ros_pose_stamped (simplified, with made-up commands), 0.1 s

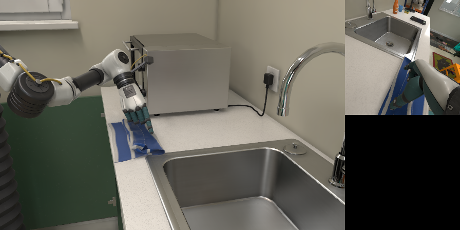R 329 -592 962, 28 -19 -94, -70 -71 -6, 71, tips 15 -12 123, 15 104 124, 6 43 74, -10 41 66, -22 39 60. Camera -503 -1185 1377, 80 48 -35, 51 -86 0
pose: {position: {x: 0.3293, y: -0.5917, z: 0.9624}, orientation: {x: 0.910, y: -0.376, z: 0.169, w: 0.036}}
gripper: {position: 0.0707}
thumb: {thumb_x: 0.0152, thumb_y: -0.0119, thumb_z: 0.1231}
index: {index_x: 0.0154, index_y: 0.1044, index_z: 0.1242}
middle: {middle_x: 0.0061, middle_y: 0.0431, middle_z: 0.0737}
ring: {ring_x: -0.0099, ring_y: 0.0407, ring_z: 0.0658}
little: {little_x: -0.0215, little_y: 0.0387, little_z: 0.0596}

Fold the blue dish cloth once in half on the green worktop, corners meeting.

pose: {position: {x: 0.3369, y: -0.5886, z: 0.9478}, orientation: {x: 0.902, y: -0.374, z: 0.203, w: 0.076}}
gripper: {position: 0.0712}
thumb: {thumb_x: 0.0152, thumb_y: -0.0124, thumb_z: 0.1233}
index: {index_x: 0.0158, index_y: 0.1061, index_z: 0.1243}
middle: {middle_x: 0.0063, middle_y: 0.0432, middle_z: 0.0736}
ring: {ring_x: -0.0100, ring_y: 0.0407, ring_z: 0.0652}
little: {little_x: -0.0210, little_y: 0.0389, little_z: 0.0592}
